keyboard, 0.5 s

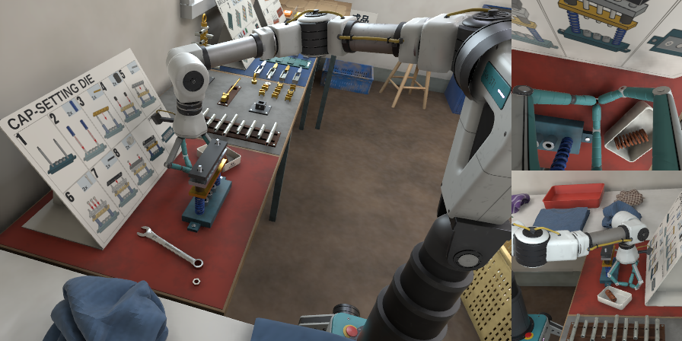R -119 613 764, 0 100 0, 57 0 82, 7, tips 0 -8 166, 9 5 167, -9 5 167. Base. Camera 597, 6 60 80, 100 -9 0

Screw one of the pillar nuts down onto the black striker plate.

> d12 r66 s9 q15 x7 thumb 0 2 -1 index -2 0 -1 middle 2 -2 -1
